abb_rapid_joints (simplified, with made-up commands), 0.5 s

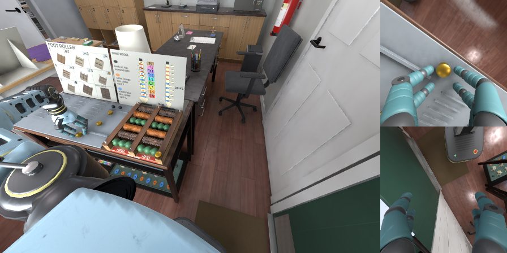R joints 121 84 -91 131 113 -110 -29, 316 -300 264, 0 0 -100, 16 99 0, 112, tips 19 -66 131, 19 66 131, -19 66 131, -19 -66 131. L joints 90 110 -109 62 -81 73 93, 169 744 27, -1 0 -100, -79 61 1, 36, tips 18 26 131, 19 -26 131, -19 -26 131, -19 26 131. Torso joints 612. Base. Head 33 49. Camera 117 44 550, 55 36 -75, 55 -84 0
T_ROB_R: MoveAbsJ [121.5,84.1,-91.1,131.4,113.4,-109.8,-29.4], v10, fine, tool0;
T_ROB_R: g_MoveTo 111.7;
T_ROB_R: Set_thumb [18.6,-65.9,131.2];
T_ROB_R: Set_index [18.6,65.7,131.2];
T_ROB_R: Set_middle [-18.6,65.7,131.2];
T_ROB_R: Set_ring [-18.6,-65.7,131.2];
T_ROB_L: MoveAbsJ [89.6,109.8,-109.0,61.7,-80.9,73.3,93.1], v10, fine, tool0;
T_ROB_L: g_MoveTo 35.6;
T_ROB_L: Set_thumb [18.2,25.8,131.1];
T_ROB_L: Set_index [18.6,-26.0,131.2];
T_ROB_L: Set_middle [-18.6,-25.6,130.7];
T_ROB_L: Set_ring [-18.6,26.1,131.0];
Set_torso [612.4];
Set_base [0.0,0.0,0.0];
Set_head [33.2,48.7];

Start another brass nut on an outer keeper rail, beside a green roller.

T_ROB_L: MoveAbsJ [89.7,109.9,-109.2,61.9,-80.9,73.2,93.1], v10, fine, tool0;
T_ROB_L: g_MoveTo 23.1;
T_ROB_L: Set_thumb [18.1,22.8,130.2];
T_ROB_L: Set_index [18.6,-21.0,130.2];
T_ROB_L: Set_middle [-18.6,-21.6,129.7];
T_ROB_L: Set_ring [-18.6,21.1,130.0];
Set_base [-0.1,0.1,0.0];
